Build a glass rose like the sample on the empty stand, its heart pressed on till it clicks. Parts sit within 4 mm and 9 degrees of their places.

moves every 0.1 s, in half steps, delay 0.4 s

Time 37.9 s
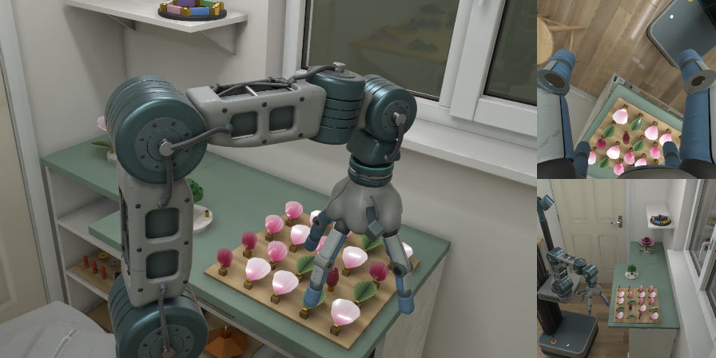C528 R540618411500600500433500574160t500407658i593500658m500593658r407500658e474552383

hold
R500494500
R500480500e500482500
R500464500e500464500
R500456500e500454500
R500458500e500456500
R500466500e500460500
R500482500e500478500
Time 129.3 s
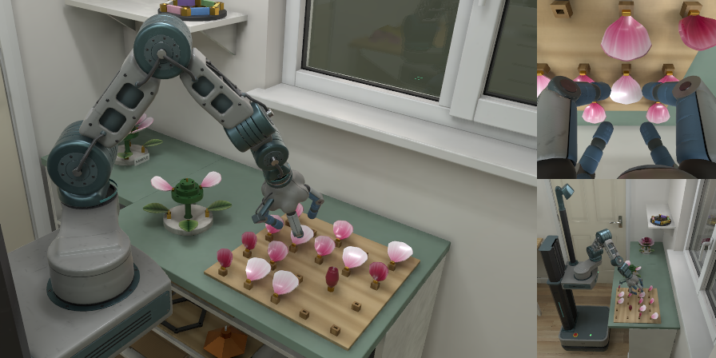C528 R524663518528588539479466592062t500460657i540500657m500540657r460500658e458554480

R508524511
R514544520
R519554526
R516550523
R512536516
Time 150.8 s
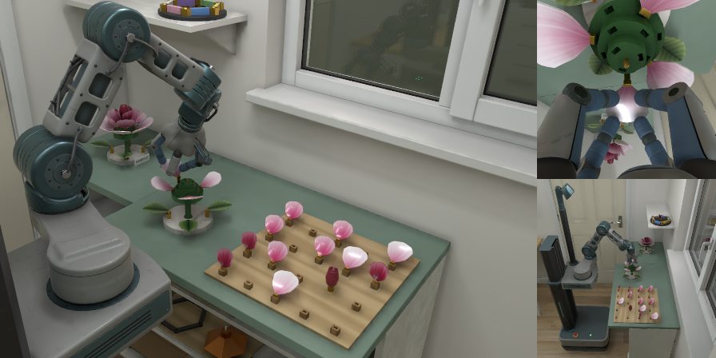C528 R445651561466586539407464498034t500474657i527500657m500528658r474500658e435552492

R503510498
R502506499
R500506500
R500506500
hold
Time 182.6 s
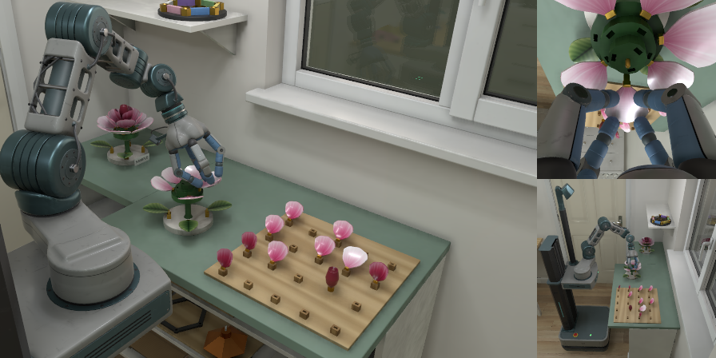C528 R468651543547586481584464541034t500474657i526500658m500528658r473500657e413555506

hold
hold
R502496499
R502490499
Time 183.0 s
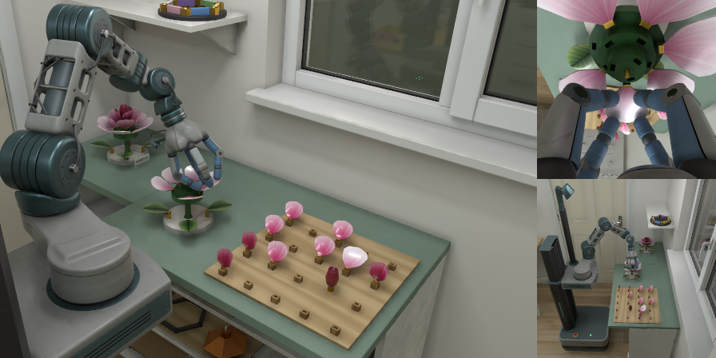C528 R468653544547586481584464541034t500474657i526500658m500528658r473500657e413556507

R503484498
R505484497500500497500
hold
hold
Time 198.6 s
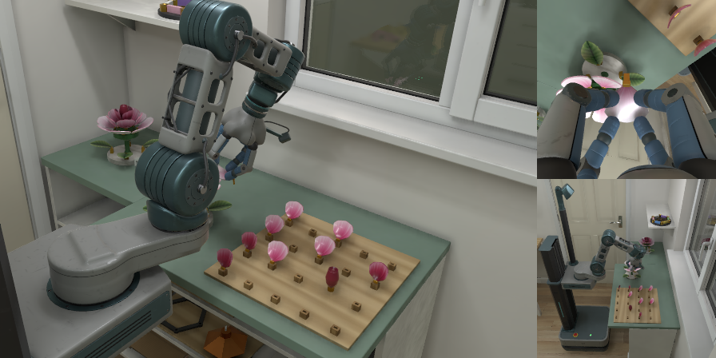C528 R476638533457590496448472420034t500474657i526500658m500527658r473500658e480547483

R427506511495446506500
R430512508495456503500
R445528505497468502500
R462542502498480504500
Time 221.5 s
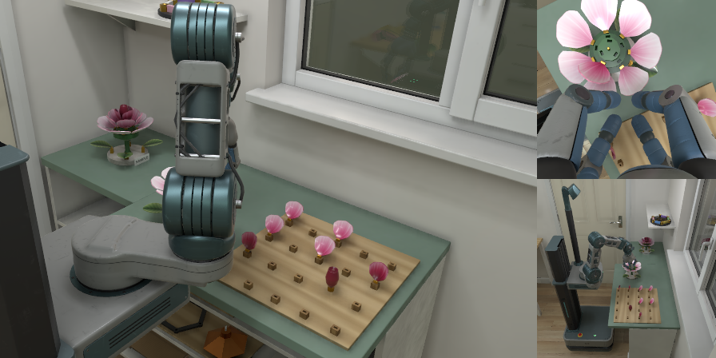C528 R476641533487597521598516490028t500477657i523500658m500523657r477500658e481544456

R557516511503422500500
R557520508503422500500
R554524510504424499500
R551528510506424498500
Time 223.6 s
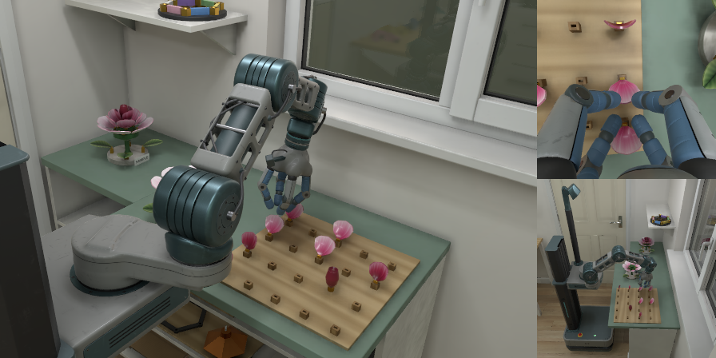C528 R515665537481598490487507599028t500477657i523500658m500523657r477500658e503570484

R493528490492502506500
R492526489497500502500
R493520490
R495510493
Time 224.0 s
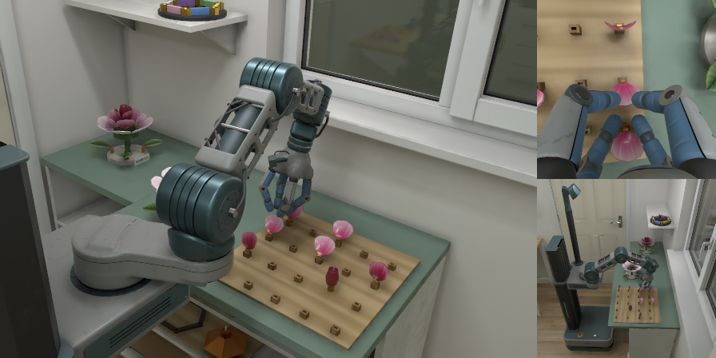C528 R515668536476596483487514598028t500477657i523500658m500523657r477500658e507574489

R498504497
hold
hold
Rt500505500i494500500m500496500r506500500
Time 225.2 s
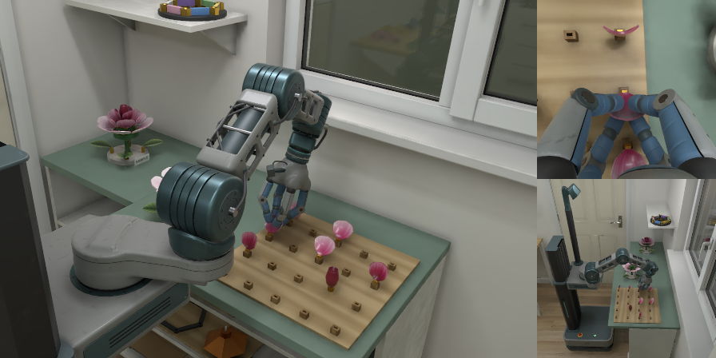C528 R513673534474595481487516598014t500484658i514500658m500517657r485500658e507576490

Rt500519489i472500481m500473482r532500480
Rt500520488i469500477m500470479r534500477
R501500502497500502500r533500477
R501498502492500506500m500472480
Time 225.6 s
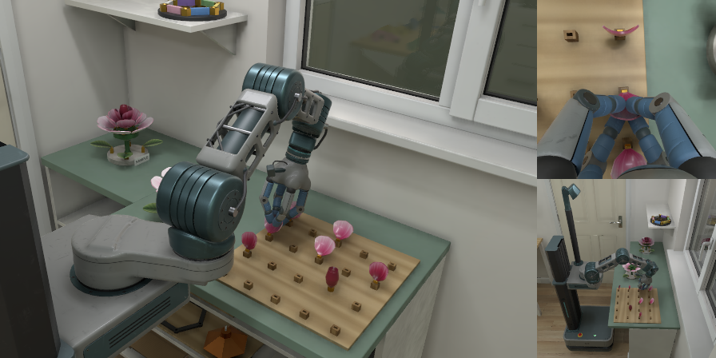C528 R513673534474595481487516598009t500487657i511500658m500515657r486500658e507576490

R502496503492500506500
R501492502
R500484500498500501500
R500480500
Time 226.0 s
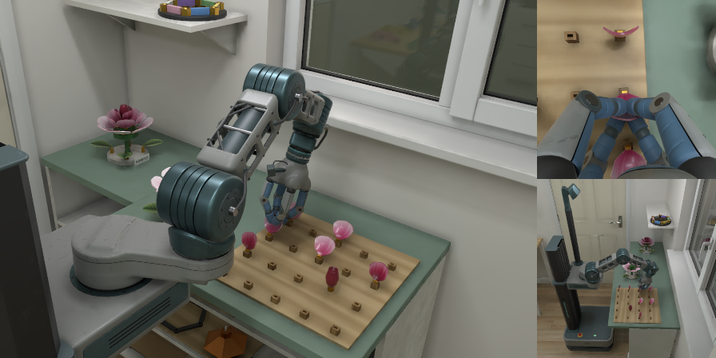C528 R513673534472594479486518597005t500489655i510500657m500513656r487500658e508577491

R500482500e501498494
R498486501
R500492500
hold
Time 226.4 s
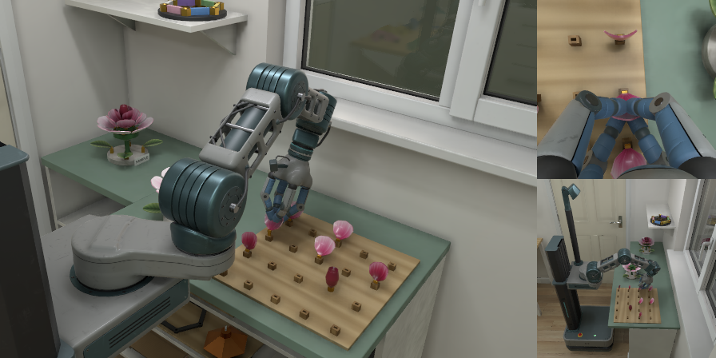C528 R513670534471593477486520597005t500490655i510500657m500513656r487500658e509576492

hold
R499490498
R498476497
R495456496
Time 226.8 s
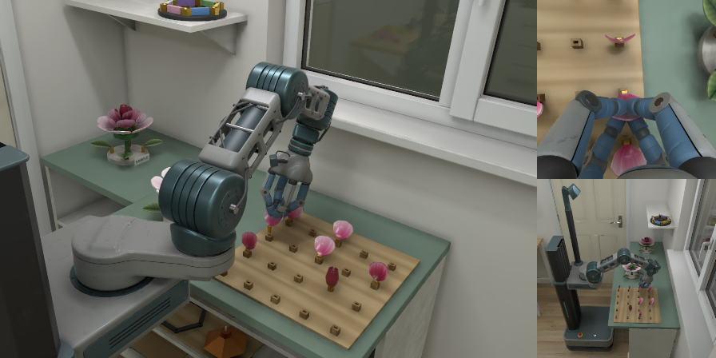C528 R513669534471593476486520597005t500490655i510500657m500513656r487500658e509576492

R492440496500504500500
R482428498500512500500
R471422501498522501500
R457426509500536503500
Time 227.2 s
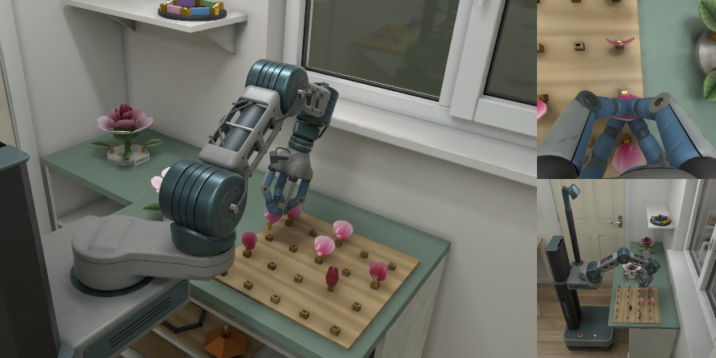C528 R513664534471593477486520597005t500490655i510500657m500513656r487500658e508572491

R446436514500550503500
R439442514501560502500
R433446516501564502500
R428454517502566503500
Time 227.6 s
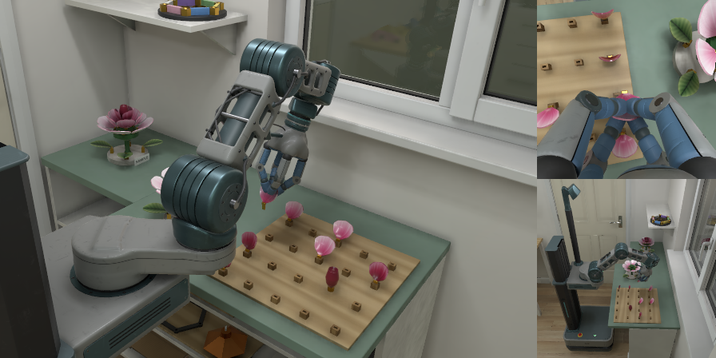C528 R508650534469593480498520598005t500490655i510500657m500513656r487500658e506564488

R424464518502568503500
R418474517502568503500
R416482516501564502500
R417494515501558502500e458480451
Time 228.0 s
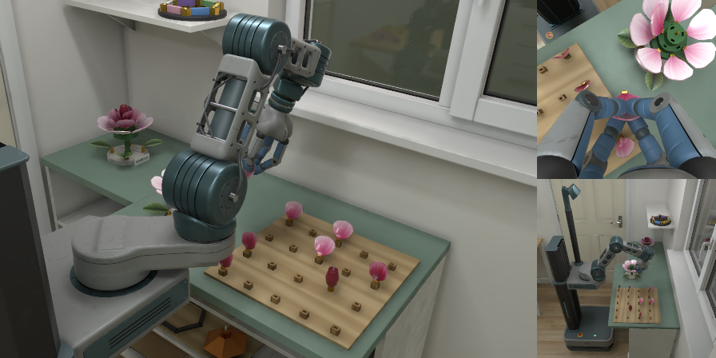C528 R493636539463593499545518587005t500490655i510500657m500513656r487500658e496550480

R426506514503550500500
R446526507503536500500
R465544506503522500500
R482552503500512500500
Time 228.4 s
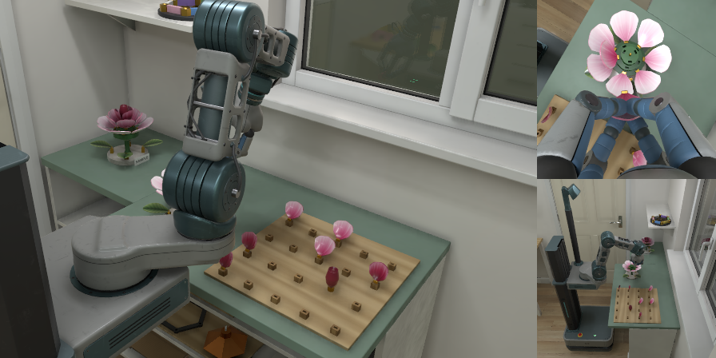C528 R475633543466593517580518558005t500490655i510500657m500513656r487500658e485543470

R496550501500504500500
R500538500
R500526500
Rt500515491i473500481m500475483r530500480
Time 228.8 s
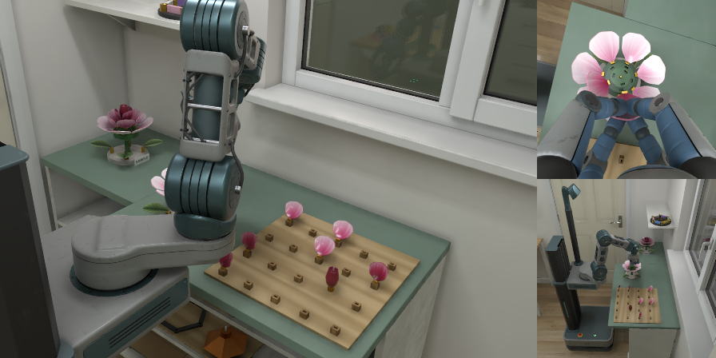C528 R467641545470592524589518541005t500490655i510500657m500513656r487500658e482543469

R500504500t500511494i479500486m500481488r524500485
hold
hold
hold
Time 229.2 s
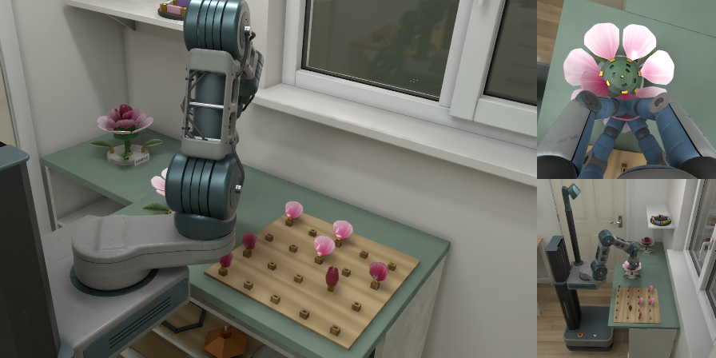C528 R467647545470592524589518541005t500490655i510500657m500513656r487500658e482544472

R500504500
R500510500
R500510500
R500508500
R499506498
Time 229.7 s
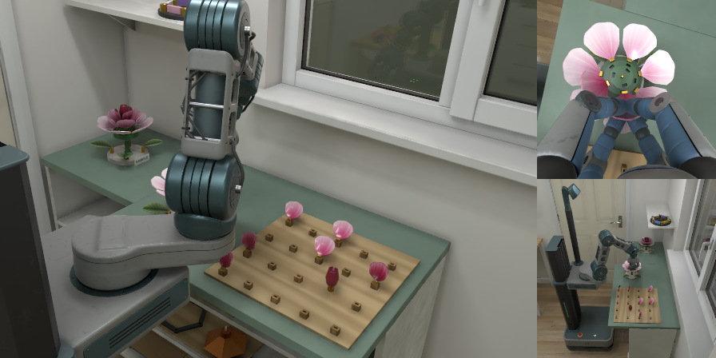C528 R467647545470592524589518541005t500489655i510500657m500513656r487500658e482544473

R499506498
R500504500
hold
hold
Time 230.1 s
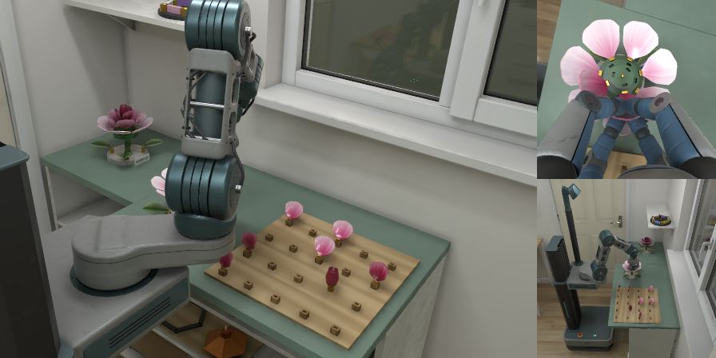C528 R467649545470592524589518541005t500489655i510500657m500513656r487500658e483544474

hold
R500504500
R500510500
R500510500
R500508500
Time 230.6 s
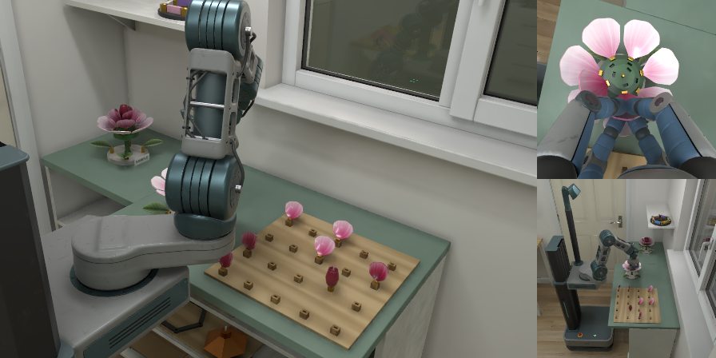C528 R467650545470592524589518541005t500489655i510500657m500513656r487500658e483544474

R500506500
R500504500
R500502500
hold
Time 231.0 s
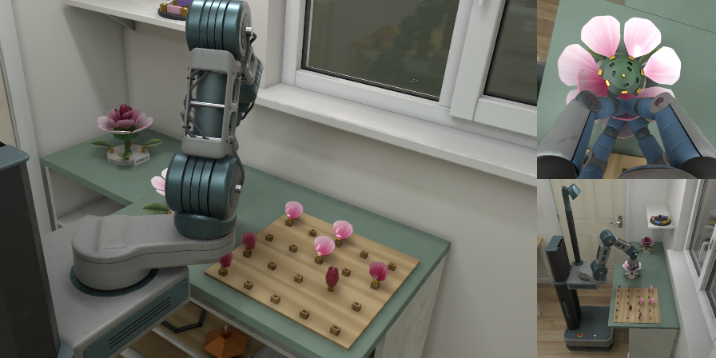C528 R467651545470592524589518541005t500489655i510500657m500513656r487500658e483545475

hold
Rt500510495i481500488m500483490r522500487
Rt500501498i493500494m500493495r510500493
Rt500492501i507500499m500505500r496500498
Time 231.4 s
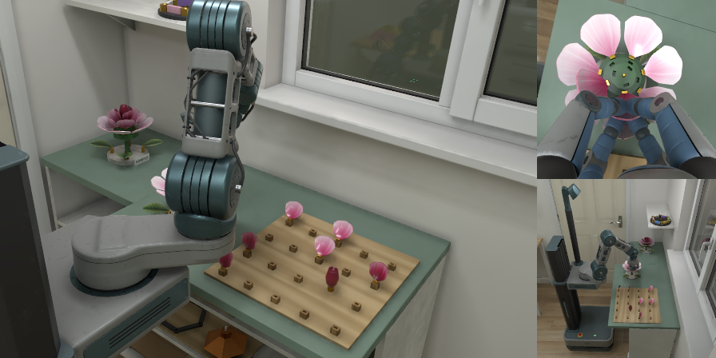C528 R467652544470592524589518541005t500489655i510500657m500513656r487500658e483545476

Rt500489502i512500501m500509501r491500500
Rt500488503i513500502m500509502r490500501
hold
Rt500498500i503500500r497500500
Rt500501500m500501500r500500499
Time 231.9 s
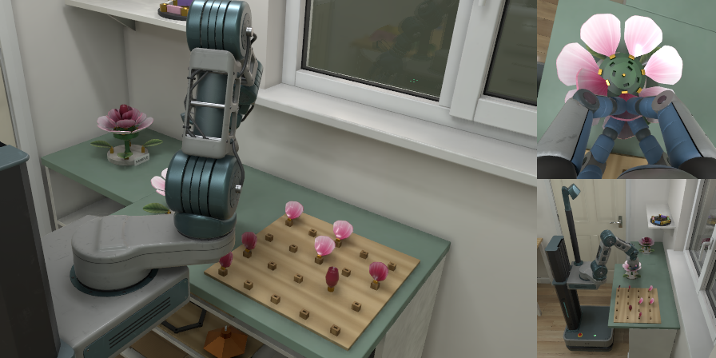C528 R467652544470592524589518541016t500483656i515500656m500517656r483500657e483545476

R503496500499500498500i499500500m500499500r501500500
R509486499497500492500m500499500r501500500
R515472494496500483500
R521458492493500476500
R527452493493498476500
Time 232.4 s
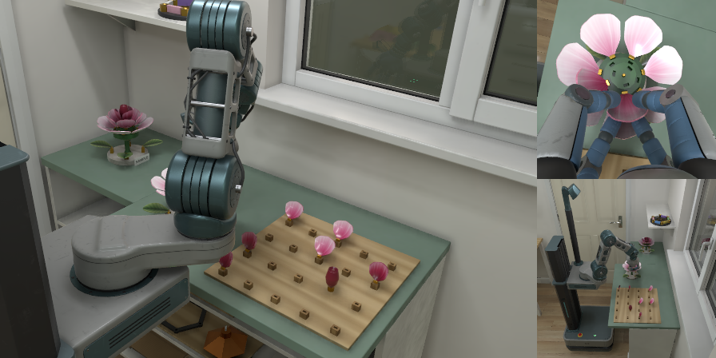C528 R467652544470592524589518541027t500477658i523500657m500523658r477500657e483545475

R535458494495494486500
R553474494495486496500m500501500r499500500
R581492493493476500500
R603506493493464500500
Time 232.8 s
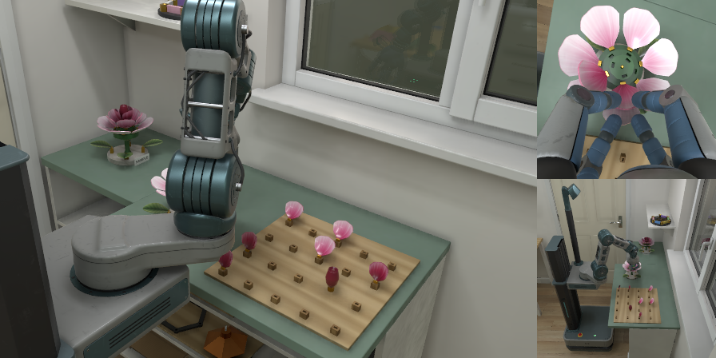C528 R471645543482596521591508541026t500477658i523500658m500522658r477500657e480542470

R617516492493452500500
R623524490493442500500
R623530493493438500500
R622532492494436499500
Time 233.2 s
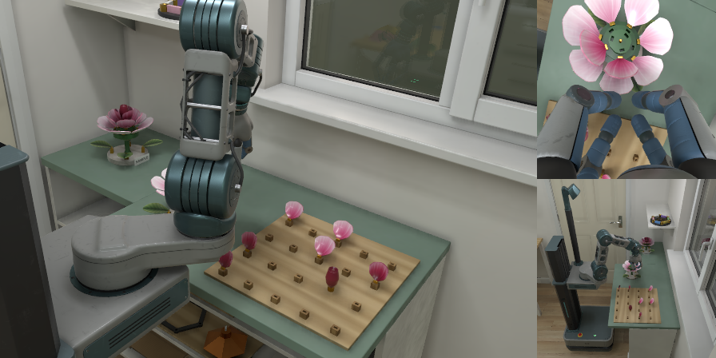C528 R485641542483598515585507553027t500477658i523500658m500523658r477500657e485544471

R621530490497434500500
R619530491499434498500e564560531
R620532493503436498500
R619532491504444499500
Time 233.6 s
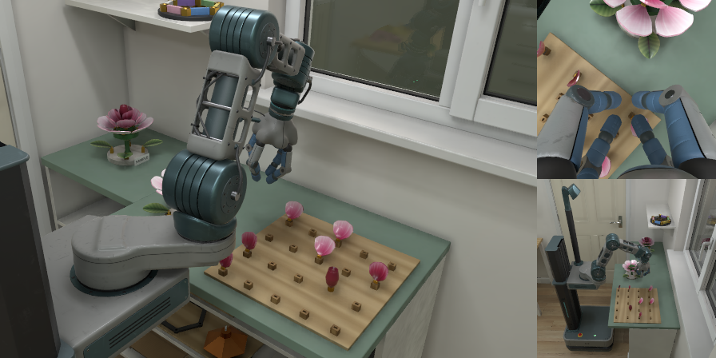C528 R507645540479598503560510579027t500477658i523500658m500523658r477500658e495549479

R617532492504454499500
R603536493504466499500
R583542492503478500500
R553540494503488500500
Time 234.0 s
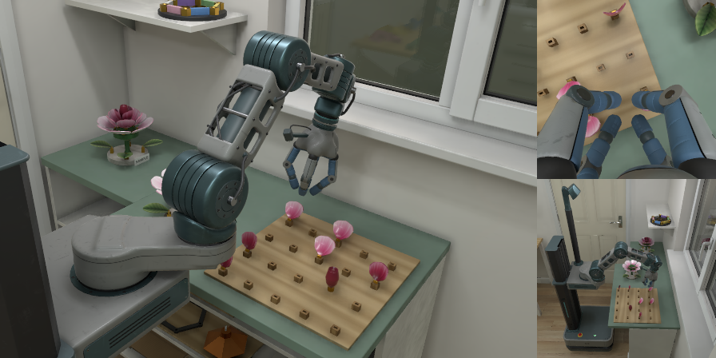C528 R536653536480598492511510599027t500477658i523500658m500523658r477500658e513565488

R523534498
R504522499
hold
hold
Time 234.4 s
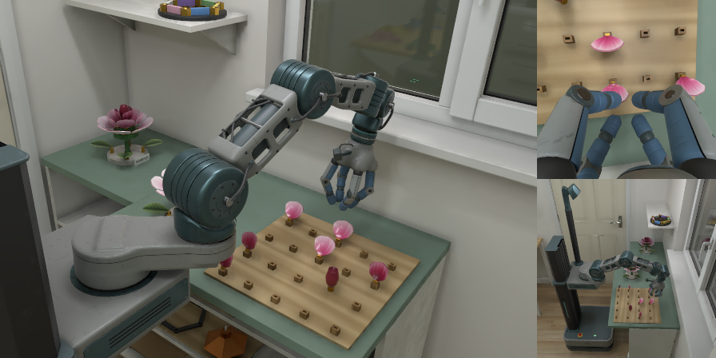C528 R557661534480597490488508599027t500477658i523500658m500523658r477500658e523578491

hold
hold
hold
R501508502495500503500
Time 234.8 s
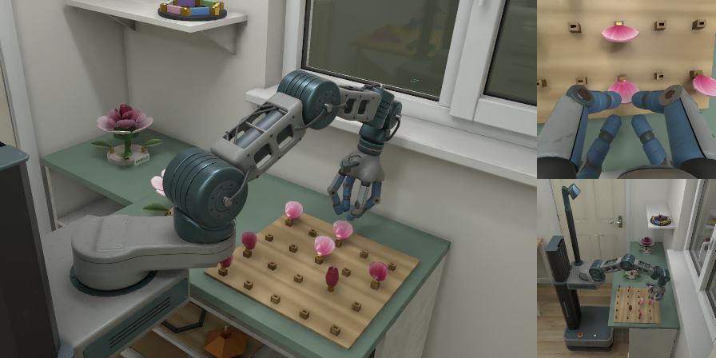C528 R558665533480598490487507599027t500477658i523500658m500523658r477500658e524579490

R501516502489500508500
R498524501485500510500
R496528498487498509500
R493528490
R492526489
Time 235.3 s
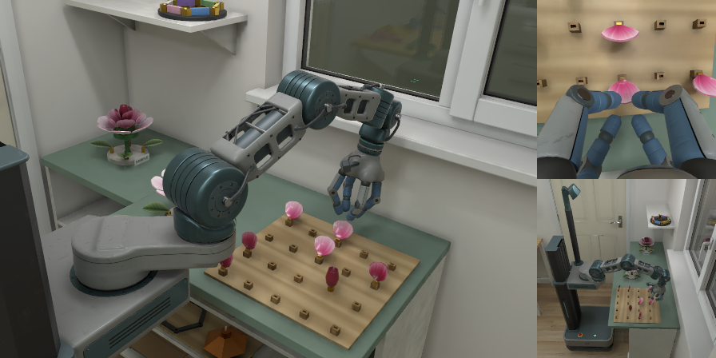C528 R558665533479597488487509599027t500477658i523500658m500523658r477500658e525582493

R493518487
R495512493
hold
hold
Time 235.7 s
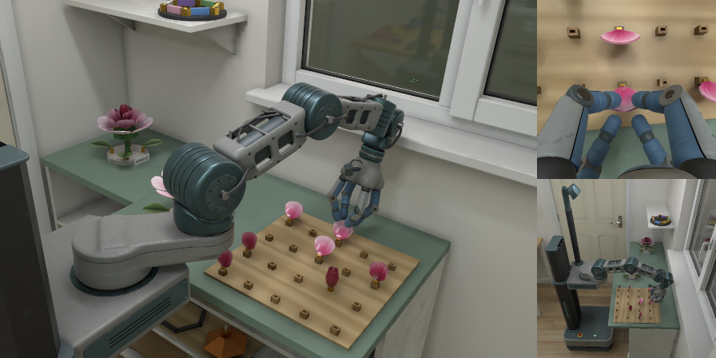C528 R557671533474595481486516598027t500477658i523500658m500523658r477500658e526587497

hold
Rt500506500i494500500m500495500r505500500
hold
Rt500506500i494500500m500495500r505500500
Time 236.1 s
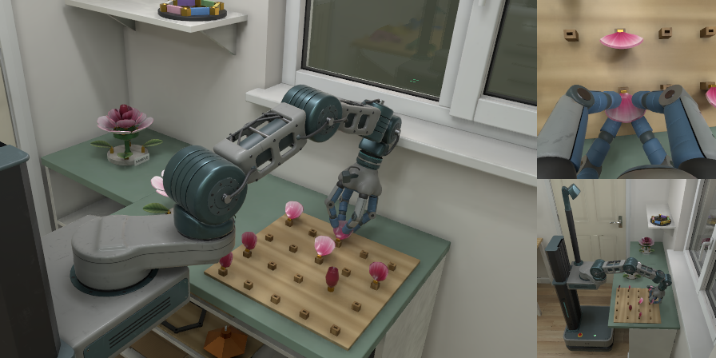C528 R556673531474595481486516598027t500477658i523500658m500523658r477500658e526588495

Rt500506500i494500500m500495500r505500500
Rt500506500i494500500m500495500r505500500
Rt500506500i494500500m500495500r505500500
Rt500506499i494500499m500499499r500500499
Rt500507499i493500499r500500499
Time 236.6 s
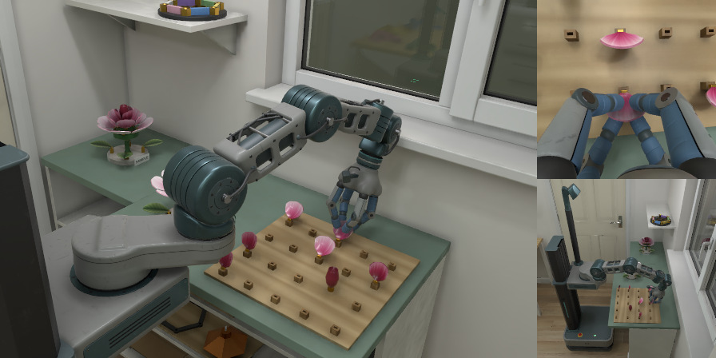C528 R556673531474595481486516598015t500484658i517500658m500518658r481500658e526588495

Rt500503499i496500499m500497499r503500499
Rt500510494i486500492m500484493r516500493
Rt500517489i474500483m500473485r527500485
Rt500523484i467500475m500466477r534500477
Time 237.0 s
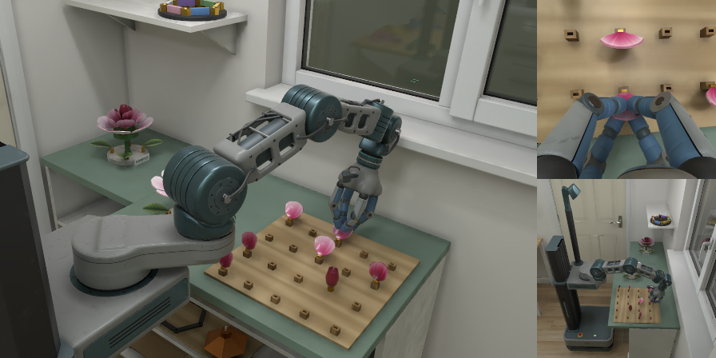C528 R556673531474595481486516598009t500489659i512500659m500517658r483500658e526588495

R501500502497500502500t500522485i468500476m500468478r532500478
R501500502493500505500
R501498504492500503500
R500492503494500502500r531500479
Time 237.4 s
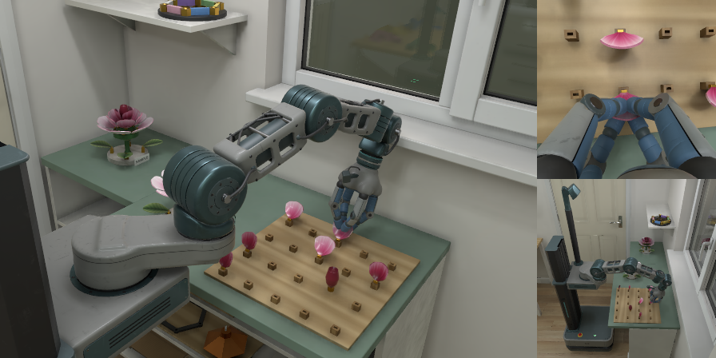C528 R556673531474595481486516598004t500491658i510500658m500514658r486500657e526588495

R500486500497500502500
R501482502
R500482500
R500484500
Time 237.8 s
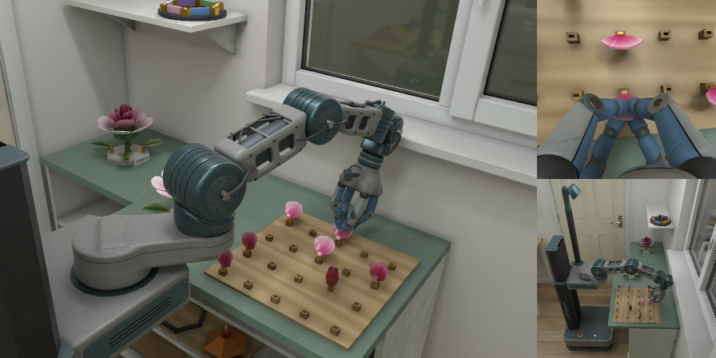C528 R556673531472593477486520597003t500491657i510500658m500513657r486500657e526591498

R500488500
hold
hold
hold
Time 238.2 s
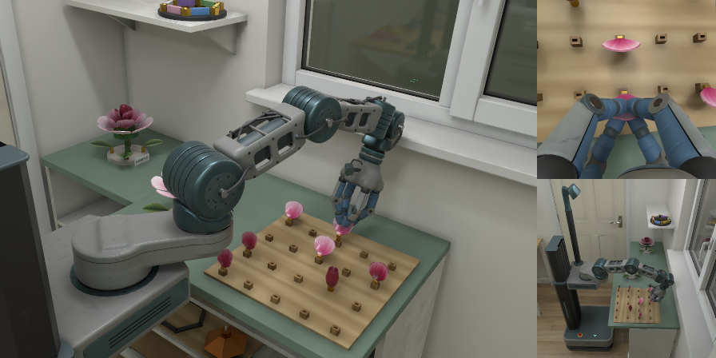C528 R556670531471593476485520597003t500491657i510500658m500513657r486500657e526589499

R499490498
R498474497
R494452495
R486434498
